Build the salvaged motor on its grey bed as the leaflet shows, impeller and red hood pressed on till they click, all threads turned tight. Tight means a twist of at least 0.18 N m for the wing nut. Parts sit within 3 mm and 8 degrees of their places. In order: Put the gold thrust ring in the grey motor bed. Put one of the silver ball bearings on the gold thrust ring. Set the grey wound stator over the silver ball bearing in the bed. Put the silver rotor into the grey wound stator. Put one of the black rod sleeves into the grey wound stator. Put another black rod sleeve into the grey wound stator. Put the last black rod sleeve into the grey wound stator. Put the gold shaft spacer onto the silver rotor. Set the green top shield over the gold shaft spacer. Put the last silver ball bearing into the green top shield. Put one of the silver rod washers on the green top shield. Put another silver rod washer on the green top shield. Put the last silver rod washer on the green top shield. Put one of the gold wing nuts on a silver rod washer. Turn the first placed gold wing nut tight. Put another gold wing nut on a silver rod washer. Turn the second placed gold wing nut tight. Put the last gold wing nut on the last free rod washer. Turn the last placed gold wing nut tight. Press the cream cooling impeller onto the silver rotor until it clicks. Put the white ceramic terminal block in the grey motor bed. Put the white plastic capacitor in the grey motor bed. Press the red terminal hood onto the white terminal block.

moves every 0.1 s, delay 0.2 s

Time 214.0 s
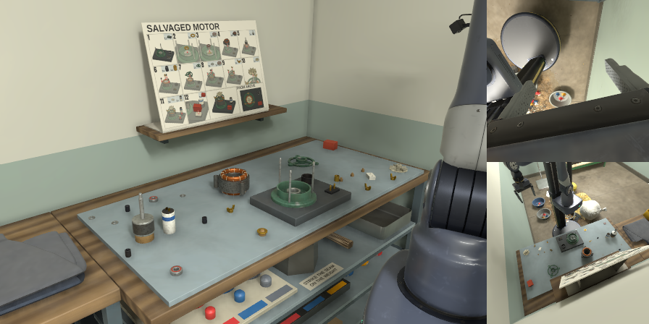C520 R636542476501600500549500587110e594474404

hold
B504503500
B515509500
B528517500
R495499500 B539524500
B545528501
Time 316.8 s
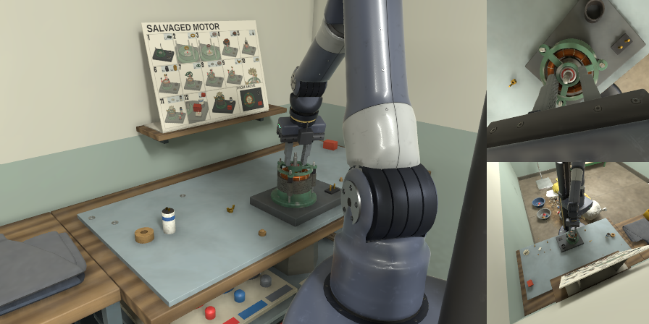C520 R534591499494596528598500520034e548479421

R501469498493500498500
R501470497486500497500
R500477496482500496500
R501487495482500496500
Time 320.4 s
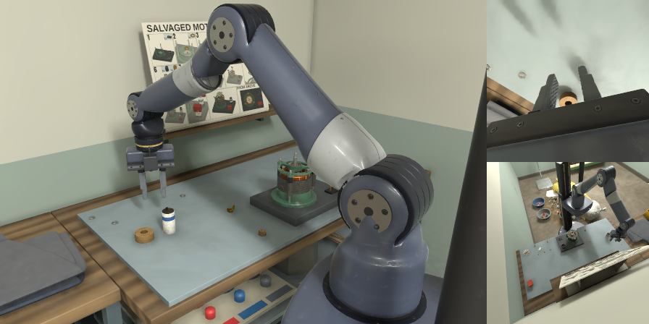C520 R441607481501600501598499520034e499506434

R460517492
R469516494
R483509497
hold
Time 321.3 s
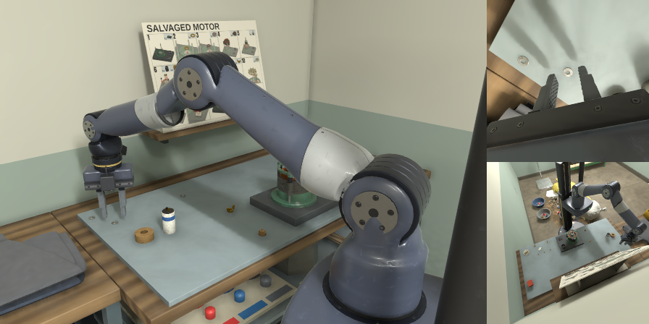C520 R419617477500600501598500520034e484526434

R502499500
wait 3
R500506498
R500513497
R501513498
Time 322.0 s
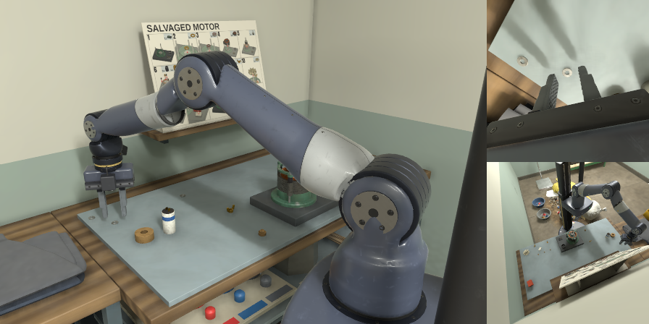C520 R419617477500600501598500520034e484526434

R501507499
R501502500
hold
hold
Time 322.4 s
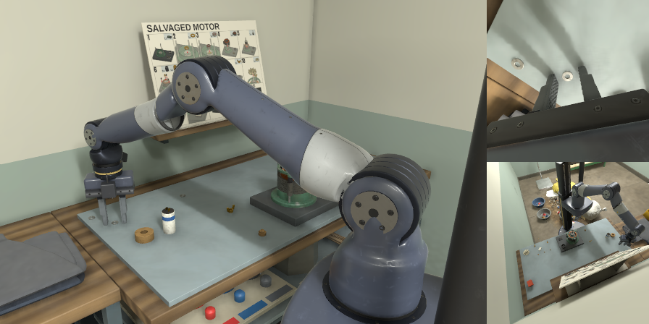C520 R419621477500600501598500520034e483528434

hold
R501500500500500500466
hold
hold
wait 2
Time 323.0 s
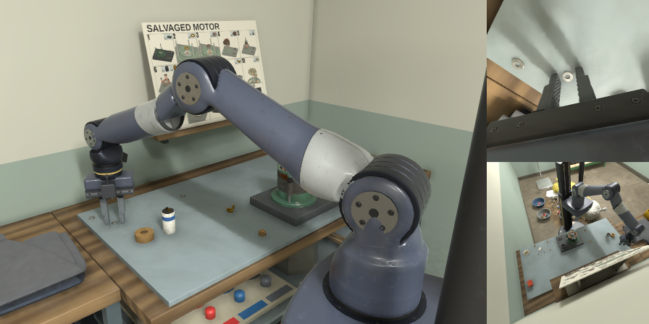C520 R419621477500600501598500520021e483528434

hold
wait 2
R514490502
R529480505
R540474508500500501500
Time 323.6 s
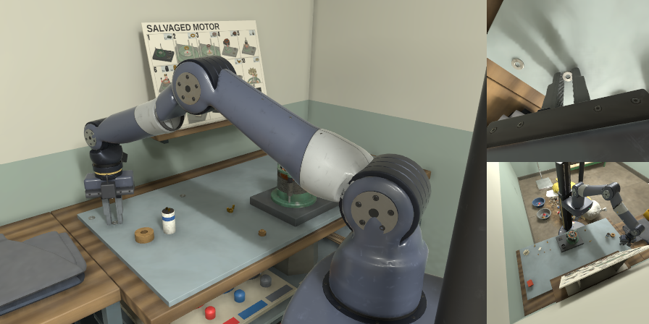C520 R419621477500600501598500520015e483528434

R547475510
R549476510
R549476510
R549476510
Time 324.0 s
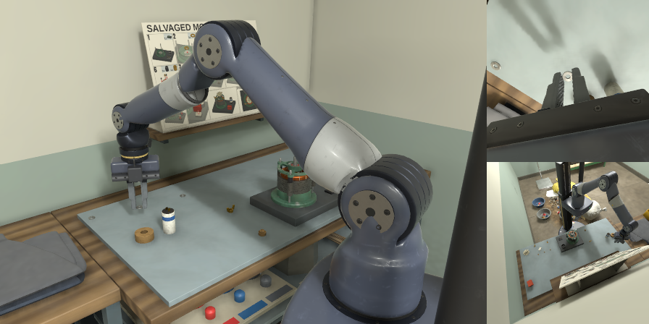C520 R437611480499600501598501520015e493513435

R550476510
R549476509
R549476510
R549476510
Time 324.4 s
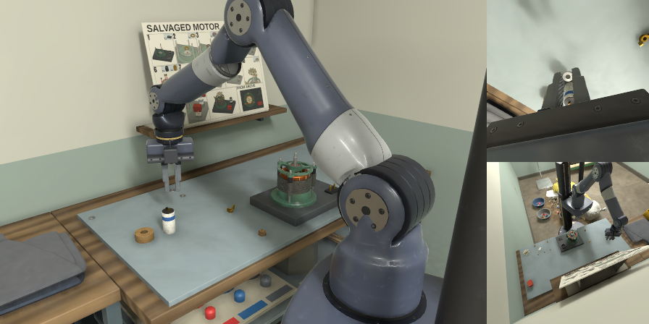C520 R458601484499600501598501520015e507499434

R549477510
R549476509
R549476509
R549476510
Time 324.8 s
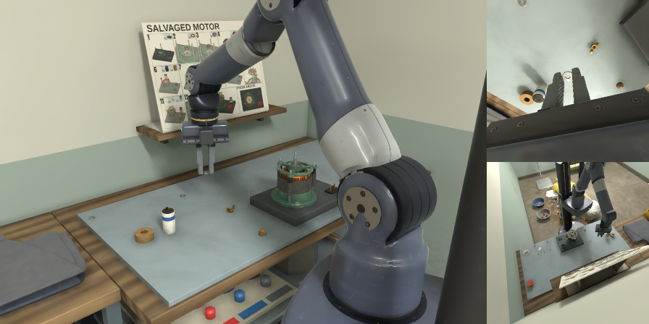C520 R479591489499600501598501520015e521490431

R549477510
R549478510
R549479510
R550485510
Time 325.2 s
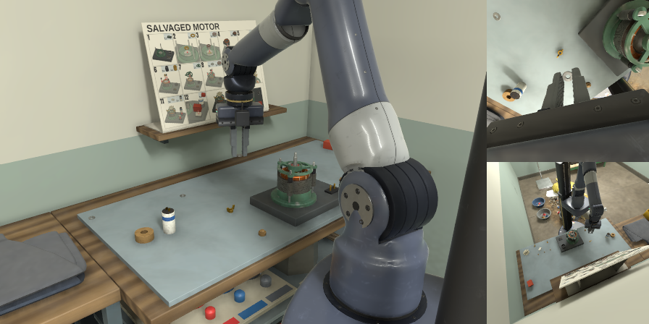C520 R500581493499600501598500520015e533483427

R552491510
R553498510
R554503511
R553507511
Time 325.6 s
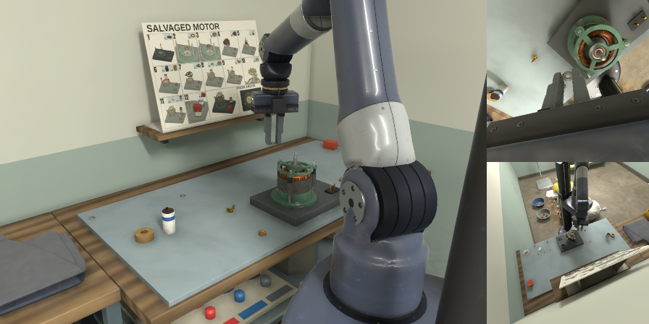C520 R522576497500600500598500520015e542480425

R550511510
R536518507
R521523504
R508516501
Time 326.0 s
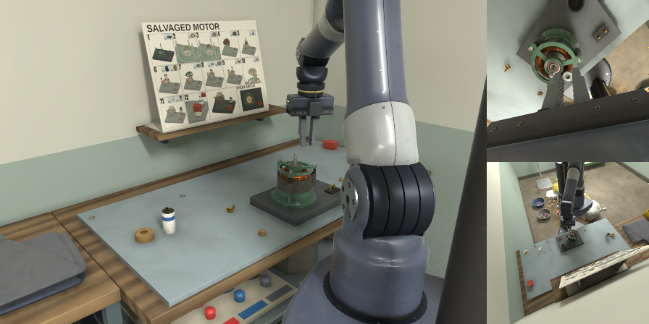C520 R544580502500600500598500520015e550481427

R502506500501500500500
hold
hold
hold
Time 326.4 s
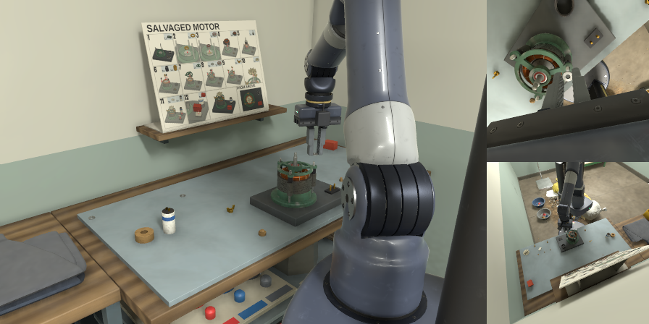C520 R548585502500600501598500520015e551482431

hold
hold
R499500499
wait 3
R500506499
R500512498
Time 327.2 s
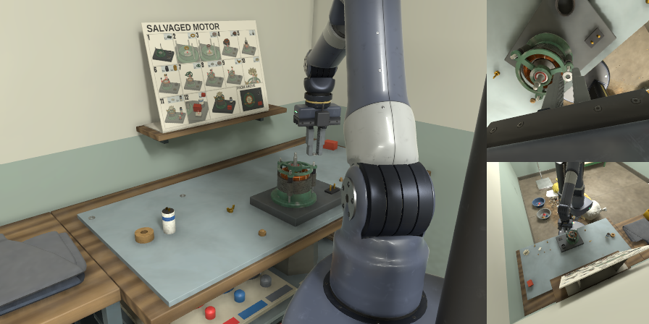C520 R547585502500600501598500520015e551482431

R500513499
R500509499
R500509500
R500510500
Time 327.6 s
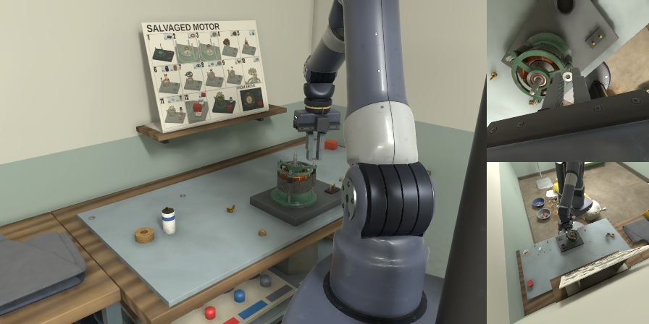C520 R547589502500600501598500520015e551483432

R500508499
hold
hold
R500499499500500500510
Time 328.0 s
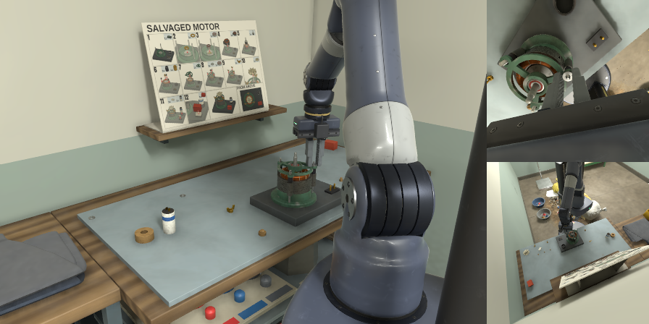C520 R547593502500600501598500520015e551484434

R500499499500500500508
hold
hold
hold
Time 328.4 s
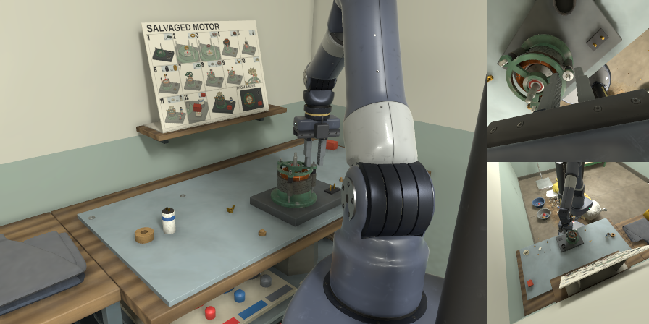C520 R547593502500600501598500520023e551484434

hold
R500484500
R498467500
R487460498501498500500
R474464496501495500500
R461481494501492500500
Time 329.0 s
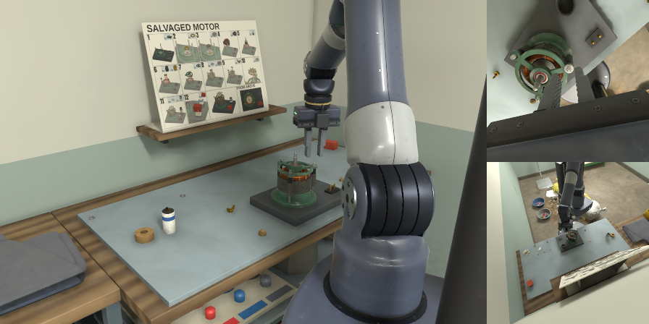C520 R546584502500600501598500521023e551482431

R452498494501491501503
R448508493502491501500
R448510493502490501500
R449511492502490501500
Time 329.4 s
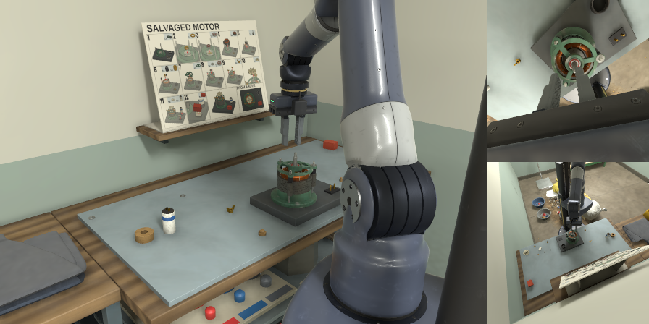C520 R528578500499600503595500532026e546480425

R449511493502491501500
R448510493502491502500
R448510493502490502500
R450510493502490502500
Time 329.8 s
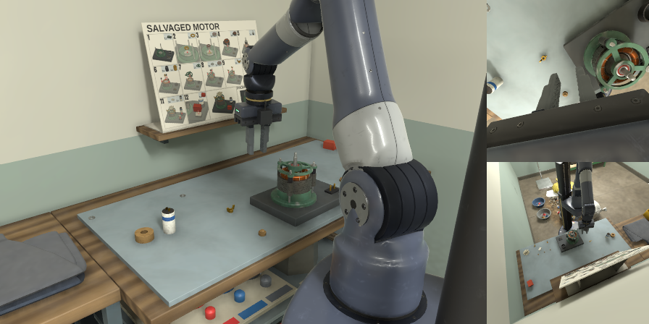C520 R506583497498600506589499545026e538482426

R449511493502490502503
R449511492501491502500
R450512493501491502500
R451514493502490502500
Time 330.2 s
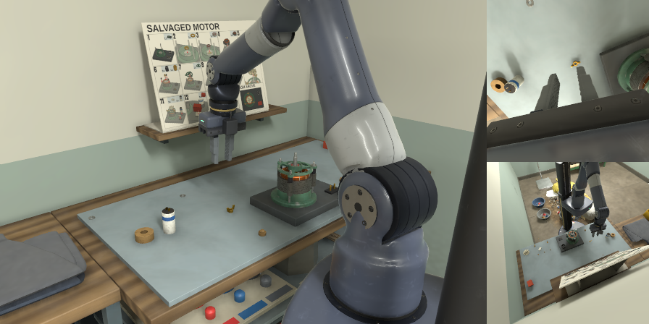C520 R483587494495600508581500558029e528485429

R450515493502490502500
R450515493502490502500
R451516493502490502500
R451517493501490502500
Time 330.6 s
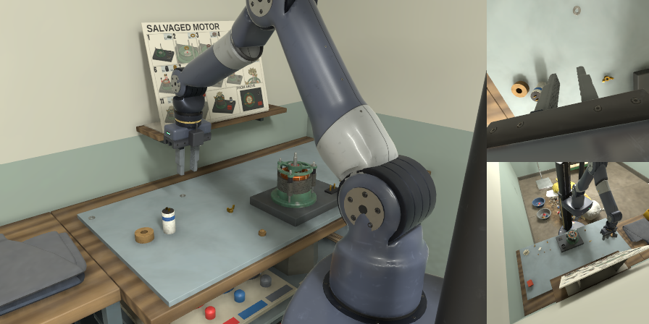C520 R461594491492599509572500569029e516492431

R451517493501491502503
R451517493502491502500
R452516493502490503500
R451516493501490503500
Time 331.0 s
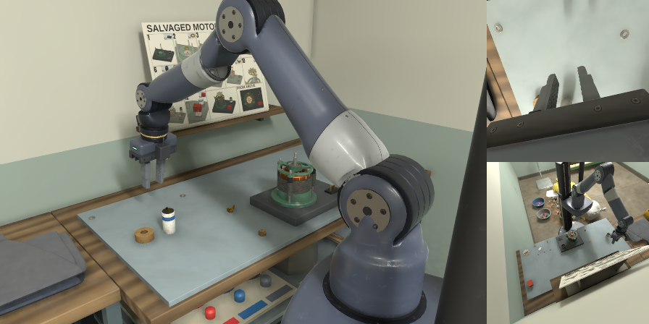C520 R439601488488599510562500579032e503502434

R452516493501491503500
R451517492501491502500
R453517492501490502500
R461516494501492502500
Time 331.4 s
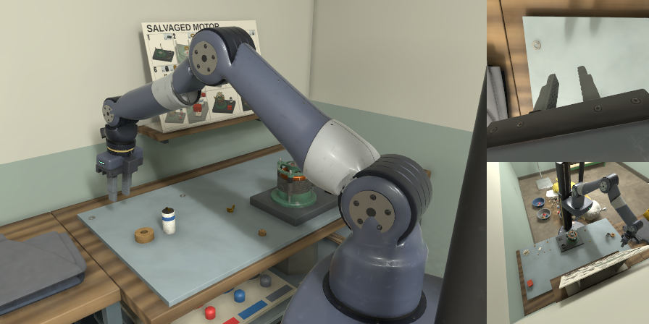C520 R417609485484598509550500587032e491515435

R472514496501494502500
R485508498
hold
hold
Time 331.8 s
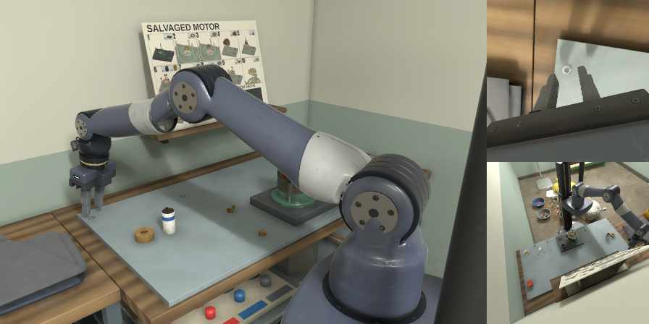C520 R402616483481598509540499592032e481532435

R501499500500500501500
hold
hold
hold
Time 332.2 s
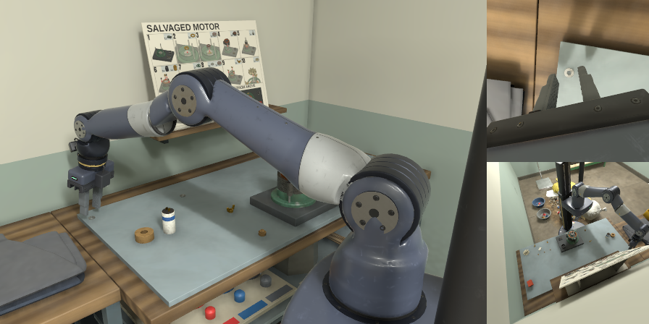C520 R401616483480598509540500592032e481533435

hold
R502499501
hold
R502498500
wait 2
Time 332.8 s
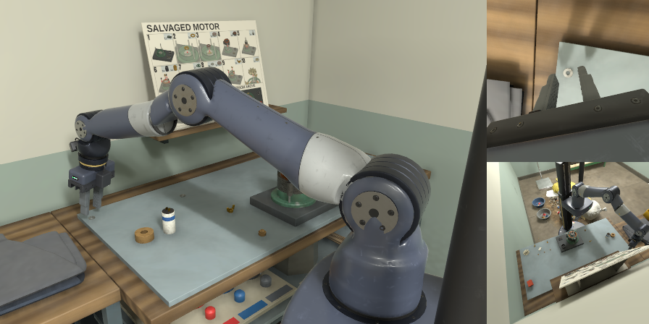C520 R402616483480598509540500592032e481533435

hold
R499508500
R497515501
R498514501
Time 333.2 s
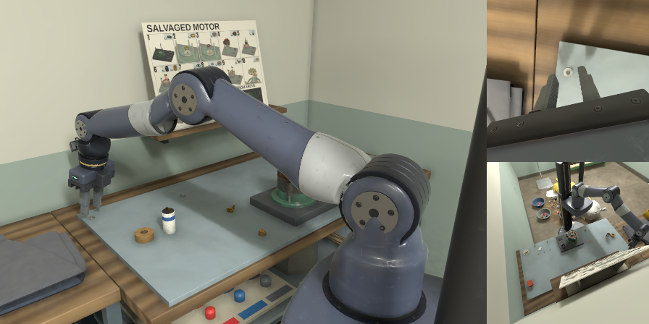C520 R402616483480598509540500592032e481533435

R500507500
R501502500
hold
hold
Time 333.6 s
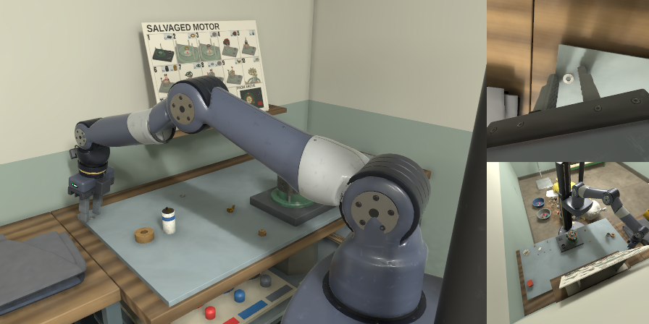C520 R401621484480598509540500592032e480537435

R501501500500500500467
hold
hold
hold
hold
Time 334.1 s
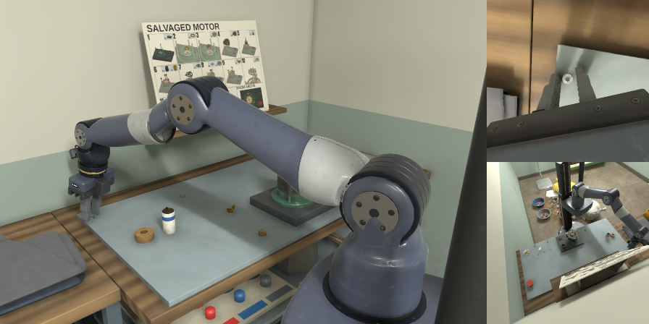C520 R401621484480598509540499592021e480537436

hold
hold
hold
R516493502
R531485506
